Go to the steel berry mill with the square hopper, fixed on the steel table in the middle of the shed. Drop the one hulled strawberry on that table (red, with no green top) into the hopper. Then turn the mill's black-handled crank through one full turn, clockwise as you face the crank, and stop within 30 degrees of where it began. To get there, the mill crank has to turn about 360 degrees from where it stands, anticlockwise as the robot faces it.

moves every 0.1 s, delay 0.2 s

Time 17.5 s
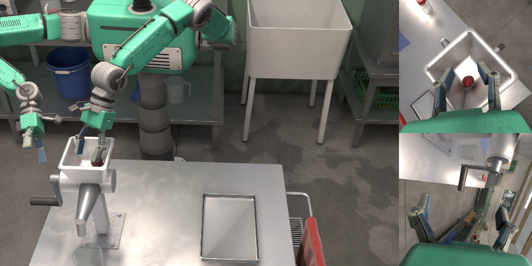C541 R371748511522544413497411454116e298696609 L422715478469582452416500554049e495651567

R503502495500500501460 L503494504
R505507488500500501460e505512488 L505488508
R509513478500500500460e507523482 L509480512
R511519470e512532476 L512474516e513486509
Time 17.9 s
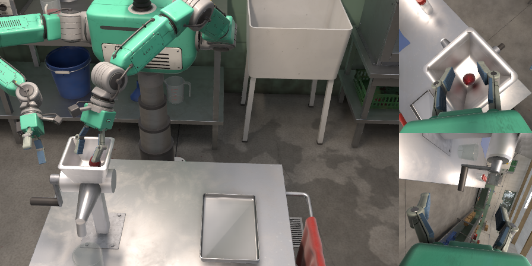C541 R372749509522544413498411454116e299697606 L423714479469582452416500554049e495649568

R512522464499500500460e516535473 L515471520
R512524462499500501474e520536474 L519475523
R512520463e521530475 L525478526
R511518465e523521475 L529482530
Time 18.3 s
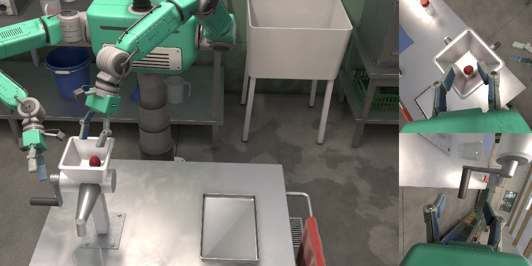C541 R376758495522544413498411454076e306711596 L428704486469582452416500554049e503640575

R510517467e523517477 L532487532
R510513469e523514479 L532486531
R508512474e521511482 L531487530
R506509479499500500460e518507485 L529489528
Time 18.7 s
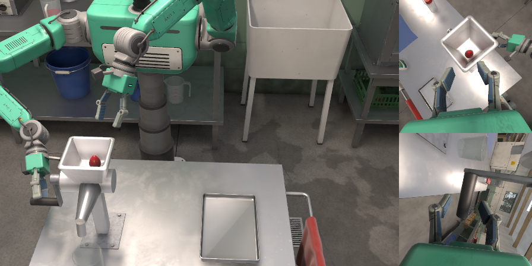C541 R380767479522544413498411454058e315719586 L440697498469582451416500554049e515629587

R504506486499501500460 L522491522
R503501491500501500460 L514493515
R501500496500500500500 L507497507
R500499499500500500460 L502498502500500500500
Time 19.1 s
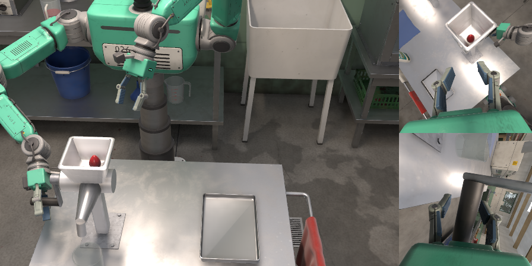C541 R382771471521544413498411455054e321721581 L451693509469582451416500554049e524625596

R500499501500500500480
hold
hold
hold
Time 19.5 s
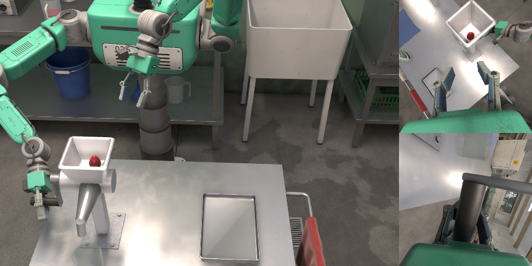C541 R382771470522544413498411455000e321721581 L451693509469582452416500554049e524625596

L502499501
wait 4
L502498502
hold
hold
L502499501
hold
R502498502
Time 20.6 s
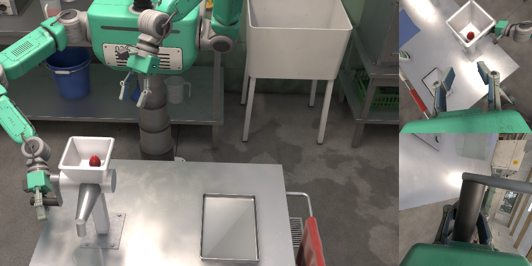C541 R382771470522544413498411455000e321721581 L452693509469582452416500554049e525625596

R502498505
R502497509
R502496515e493506507
R502494521e489511512
R502491528e486507514
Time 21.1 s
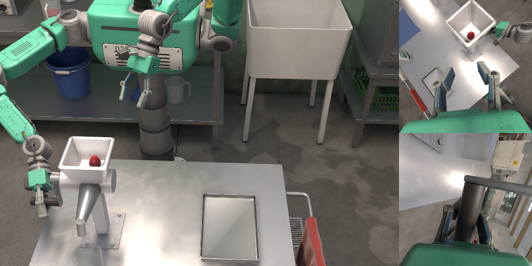C541 R382771473521544413498411455000e319722583 L452693509469582452416500554049e525625596

R502485533e484503516
R502477534
R502469531
R502462525
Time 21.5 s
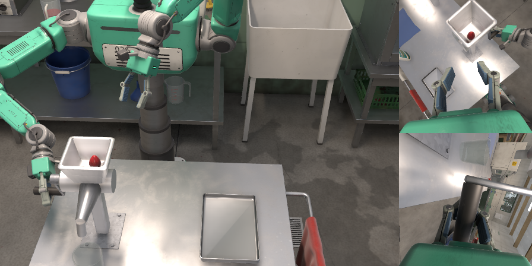C541 R383767485521545413498411454000e312723590 L452693509469582452416500554049e525625596

R502457518
R502454510
R502452503
R502457499e499477499
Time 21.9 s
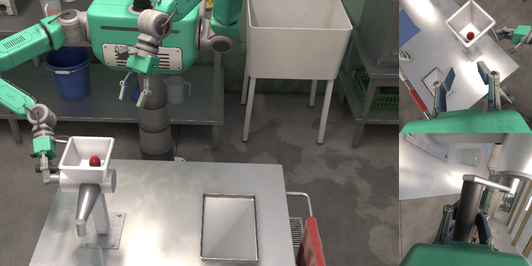C541 R383752495521543412498411455000e307715594 L451692510469582451416500554049e525625596

R502458495e502481498
R501460487
R501462480
R500467475
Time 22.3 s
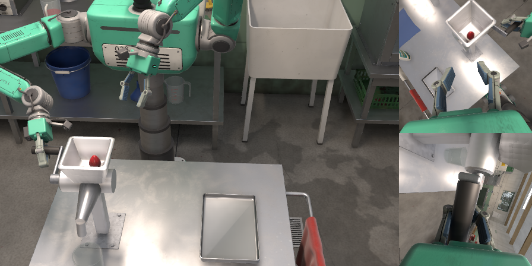C541 R383736493521543412498411455000e307706594 L452692510469582451416500554049e525625596

R500471471
R500476467
R500480464e519490482
R500487463e521496480
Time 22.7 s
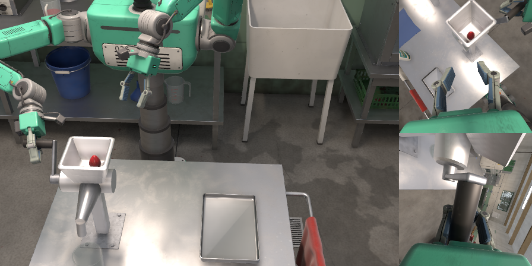C541 R383724481521544413498411455000e312699589 L452693509469582452416500554049e525625596

R499494462
R499501463
R499507464
R500515466
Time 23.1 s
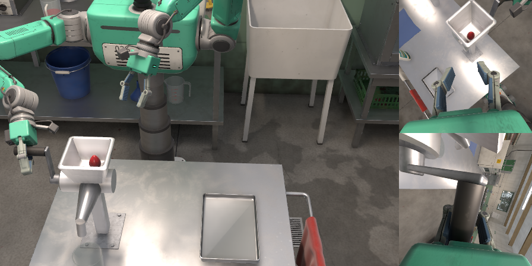C541 R382722465522544413498411455000e321697581 L452693509469582451416500554049e525625596

R500522468
R500530472e523519483
R500534477e521523485
R500536483e518525488
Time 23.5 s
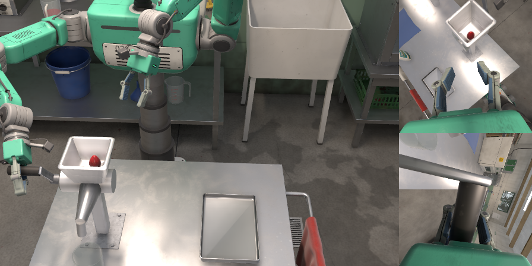C541 R381731450521545413498411454000e331700573 L452693509469582452416500554049e525625596

R500538489
R500540495
R501541502
R501541511
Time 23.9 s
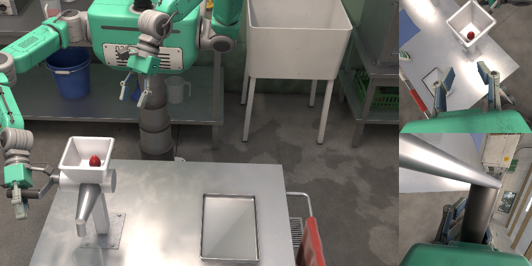C541 R381744444522544413498411454000e337708570 L452693509469582452416500554049e525625596

R500537516
R501534522e489534509
R502532526e485534514
R502527531e483530515
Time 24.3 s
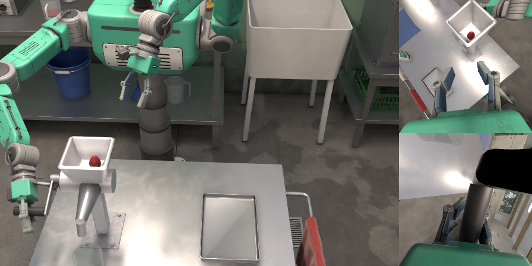C541 R381760449522544413498411454000e333719572 L452693509469582452416500554049e525625596

R502521535e481525517
R502513538e479522520
R503506539
R503502534
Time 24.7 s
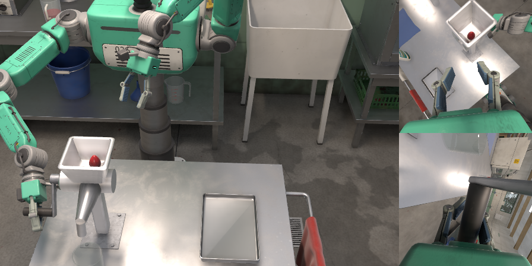C541 R382770462521544413498411454000e325729580 L452693509469582452416500554049e525625596

R502500527500500500540
R502498519500500500540
R502498513500500500540
R502498507500499500540
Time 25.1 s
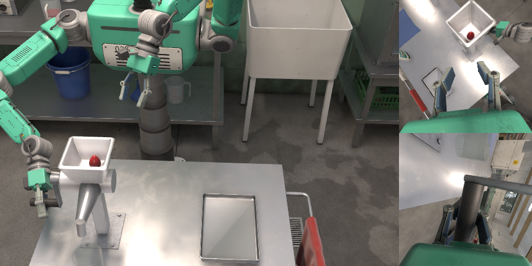C541 R382771473521544413498411454000e319732586 L452693509469582452416500554049e525625596

R502497503500499500540
R501498501500500500519
hold
hold
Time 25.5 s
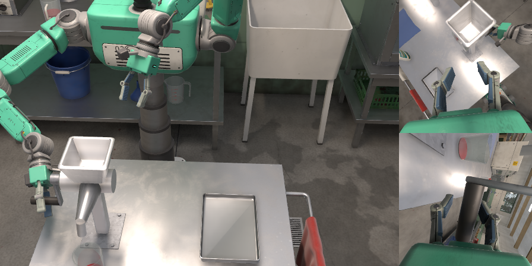C541 R382771475522544413498411454056e318732587 L452693509469582452416500554049e525625596

hold
R500496505500500500506
R499493511
R496488520
R493484529
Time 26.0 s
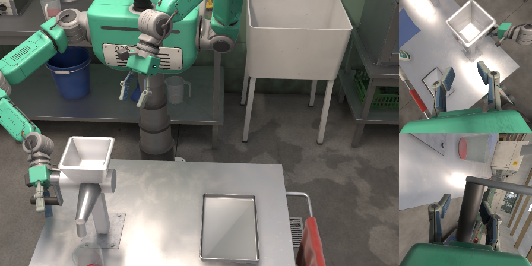C541 R382770476522544413498411454062e316731588 L452693509469582452416500554049e525625596

R492480537e478495523
R491478541
R491478542
R491479539
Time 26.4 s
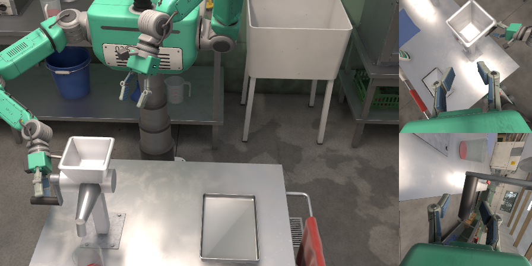C541 R379763489522544413498411454062e307728598 L452693509469582452416500554049e525625596

R494483530
R497489520
R499494510
hold
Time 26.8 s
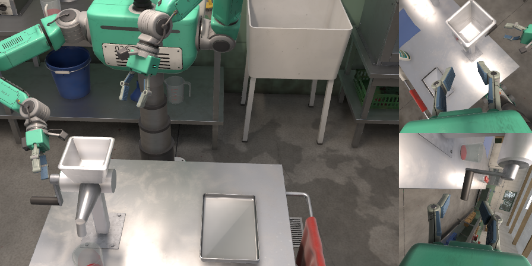C541 R375756504522544413498411454062e300724607 L452693510469582452416500554049e525625596

hold
hold
hold
hold
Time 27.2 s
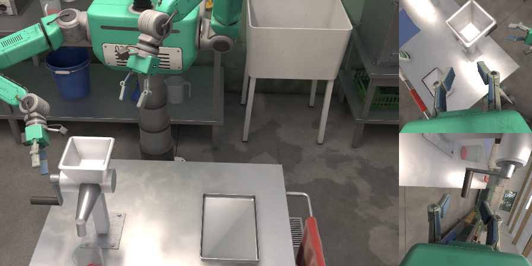C541 R375755505522544413498411454062e299724607 L452693509469582452416500554049e525625596

hold
hold
hold
hold
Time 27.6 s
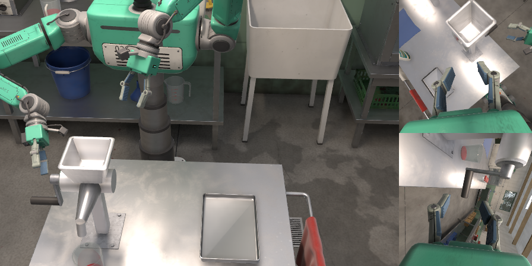C541 R375755505522544413498411454062e299724607 L452693509469582452416500554049e525625596

hold
hold
hold
hold
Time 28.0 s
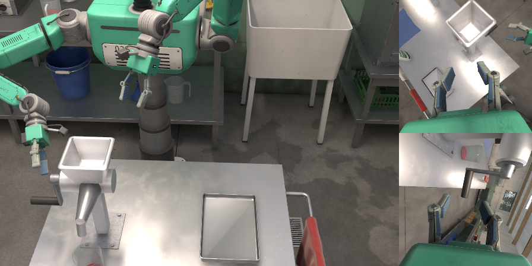C541 R375755505522544413498411454062e299724607 L452693509469582452416500554049e525625596

done
